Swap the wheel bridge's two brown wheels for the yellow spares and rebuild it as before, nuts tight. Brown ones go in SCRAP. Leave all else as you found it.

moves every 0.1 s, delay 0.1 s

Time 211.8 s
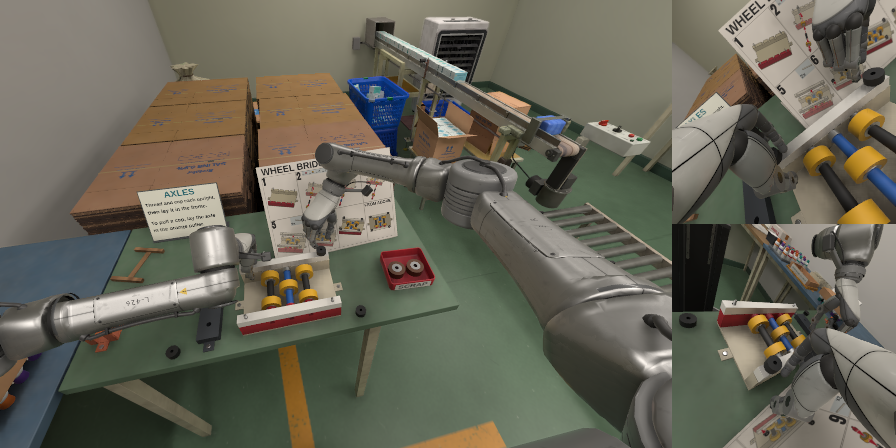C543 R493646390500600499429500430019t515526634i516574635m507547580r489543572e563572347 L447646362500600500512500401017t515473634i517427635m507453580r489457571e375593288

R523499490e522497499 L481499485i500499500
R522500480 L475500494r500500501
R514500474i500505501 L473500503i499495501
R502501477i500506501 L481500511i498493502
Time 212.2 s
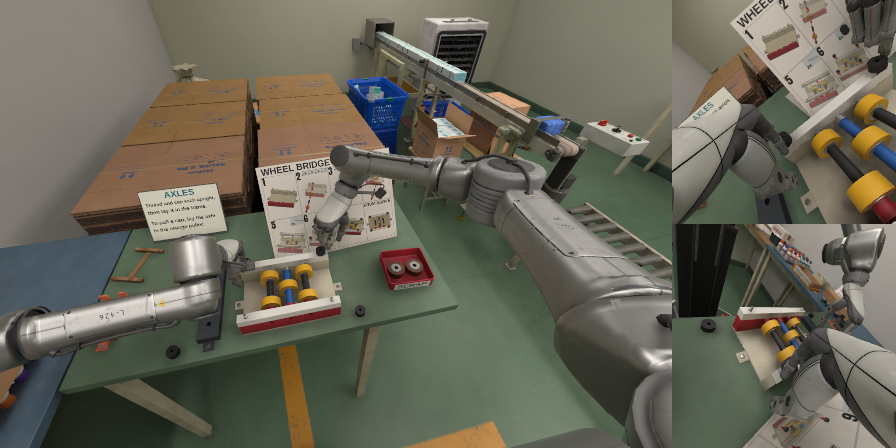C543 R501646384500600500429500430018t515526634i516573635m507547580r489543572e576571347 L437645360500600501512501401016t515473634i517428635m507453580r489457571e368590282

R491500487i500502500 L494500516
R482500497 L509500516i500499500
R477499506i500499500 L520499513i500501499e516503520
R480498517 L528499504e518505519
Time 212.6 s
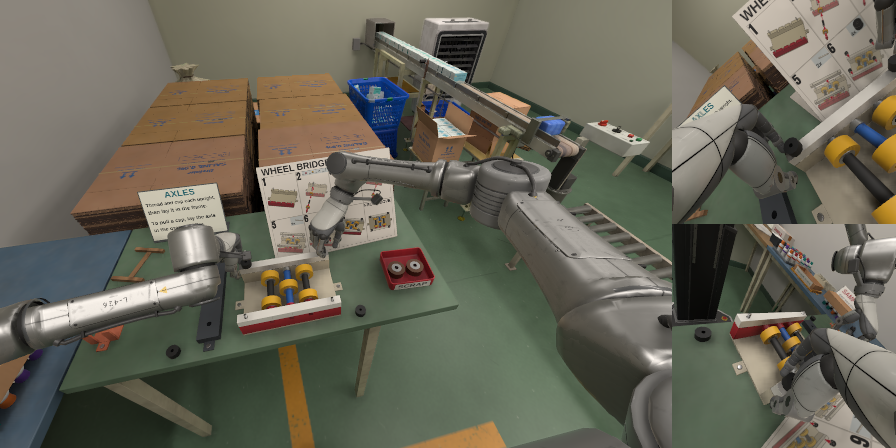C543 R494646382500600500429500430021t515526634i517579636m507547580r489543572e572572347 L439646367500600500513500401021t515473634i515420636m507453580r489457572e372590287

R488499525i499496500 L530499495i502506499e516508514
R500499521i499493499 L520499487i502510499e508507505
R511499511 L507499482i501508499e499504496
R519497500i500499500 L493498481i500501500e490499489
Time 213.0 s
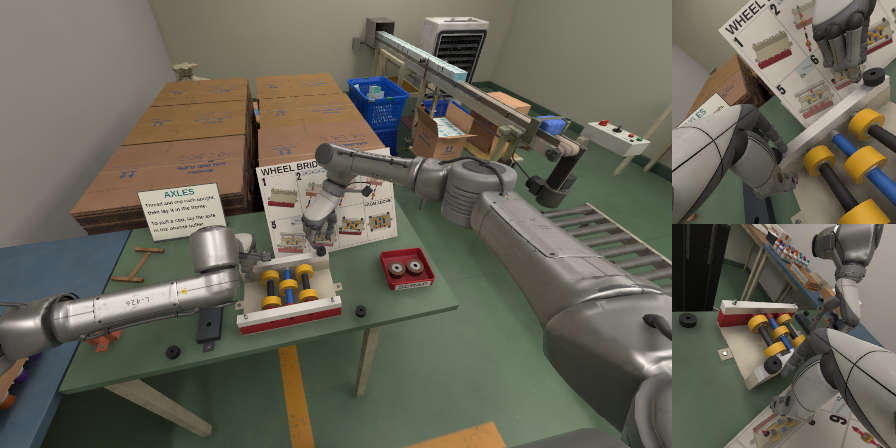C543 R493646390500600499429500430019t515526634i516574635m507547580r489543572e563572347 L447646362500600500512500401017t515473634i517427635m507453580r489457572e375593288

R523498490i500501500 L481498485
R521500480 L474500494
R514501474e528498495 L472500503i499496501
R502500478i500506501e513497498 L481500511i498493501
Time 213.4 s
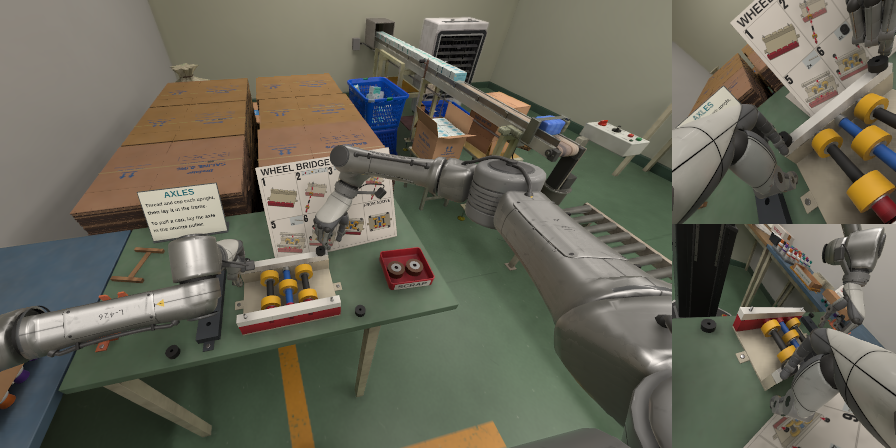C543 R500646384500600501429500430018t515526634i516574635m507547580r489543572e576571347 L437645360500600501512501401017t515473634i517428635m507453580r489457572e367590282

R491500487i500502500 L494501516
R482500497 L509500516i500499500
R478499502i500499500 L517499515i500501500
R481498501 L514498513
